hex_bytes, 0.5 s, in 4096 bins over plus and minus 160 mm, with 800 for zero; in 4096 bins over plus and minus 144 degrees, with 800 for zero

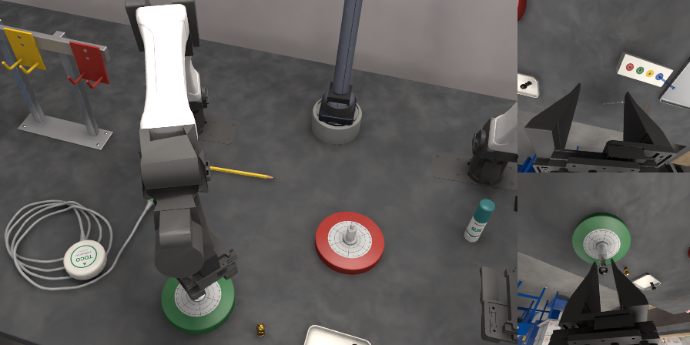R -113 748 415, 13 97 -19, 81 0 58, 25. L 347 716 349, -2 100 3, 98 3 -22, 75. Camera 827, -1 77 64, 100 2 0

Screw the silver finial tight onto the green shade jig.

7CA7B87EB72E7F84A3C21800800800800800800000
